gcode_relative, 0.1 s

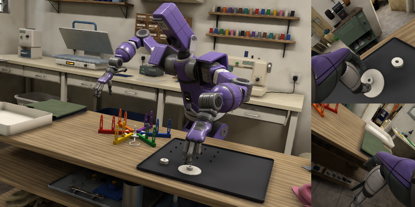R 371 -389 71, 0 0 -100, 96 30 0, 96, tips 15 -12 123, 21 106 124, 4 106 125, -13 107 122. L 580 586 52, 0 0 -100, -90 -43 0, 40, tips 15 -19 125, 24 -75 125, 6 -75 125, -10 -40 67. Base. Camera 1404 1348 489, -63 -75 -22, -78 62 9

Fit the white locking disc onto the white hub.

T2 G91 G1 X-0.2 Y-0.4 Z-3.5 A0.0 B0.0 C0.0 S38.1
T2 M100 (thumb) 0.6 -3.6 -0.5
T2 M100 (index) 0.0 2.6 0.0
T2 M100 (middle) 0.0 2.6 0.0
